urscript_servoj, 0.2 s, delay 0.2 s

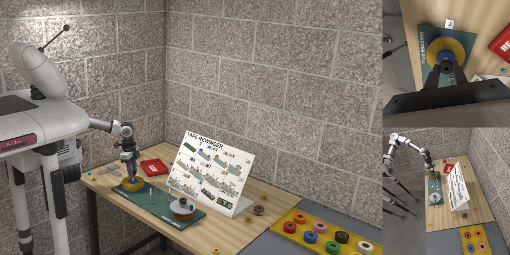R joints -77 107 98 119 75 69 -150, 653 110 97, 5 -11 -99, 93 37 0, 32. Torso joints 642. Base. Camera -405 -1215 996, 69 62 -36, 68 -74 3
servoj([-1.3514, 1.8697, 1.7033, 2.0849, 1.3112, 1.2062, -2.6244])
rq_move(180)
set_torso([0.642])
set_base([0.000, 0.000, 0.0000])

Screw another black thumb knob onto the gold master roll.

servoj([-1.3398, 1.8456, 1.7520, 2.0874, 1.3579, 1.1735, -2.6361])
rq_move(254)
